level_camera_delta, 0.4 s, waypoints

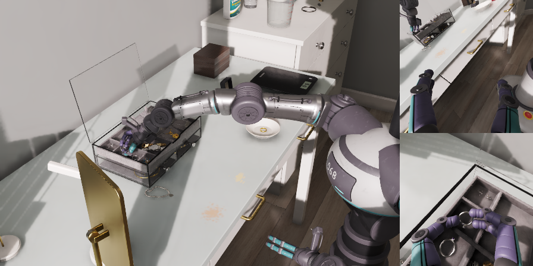R -227 738 1005, -72 69 2, -12 -15 98, 13, tips 0 -14 84, 8 9 86, -8 12 84. L 187 756 664, -32 45 83, 89 44 11, 83, tips 0 50 96, 8 -49 97, -8 -49 97. Camera 809, -1 56 83, 100 1 0

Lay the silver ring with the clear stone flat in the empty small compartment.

R500499500500500500502t500499500i500501500m500501500 L500500500
